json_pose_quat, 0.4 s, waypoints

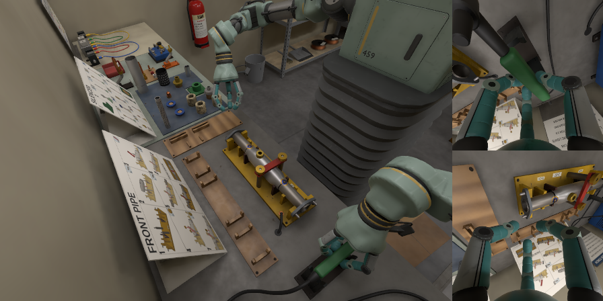R 434 -311 167, 22 46 -86, 53 68 50, 34, tips 0 -25 147, 22 12 146, -22 13 147. L 509 253 140, 26 3 -97, 4 100 5, 19, tips 0 23 146, 10 -10 144, -12 -9 144. Base. Camera 764 255 687, -30 -57 -76, -84 53 -7
{"right": {"position": [0.434, -0.311, 0.167], "rotation": [0.037, 0.298, 0.917, 0.262], "gripper": 0.034, "thumb": [0.000, -0.025, 0.147], "index": [0.022, 0.012, 0.146], "middle": [-0.022, 0.013, 0.147]}, "left": {"position": [0.509, 0.253, 0.140], "rotation": [0.130, 0.022, 0.991, 0.020], "gripper": 0.019, "thumb": [0.000, 0.023, 0.146], "index": [0.010, -0.010, 0.144], "middle": [-0.012, -0.009, 0.144]}, "base": [0.000, 0.000, 0.000]}

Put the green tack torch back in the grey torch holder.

{"right": {"position": [0.434, -0.311, 0.166], "middle": [-0.022, 0.012, 0.147]}, "left": {"position": [0.509, 0.256, 0.126], "rotation": [0.130, 0.022, 0.991, 0.021], "gripper": 0.004, "thumb": [0.000, -0.009, 0.126], "index": [0.002, 0.014, 0.133], "middle": [-0.006, 0.012, 0.135]}}
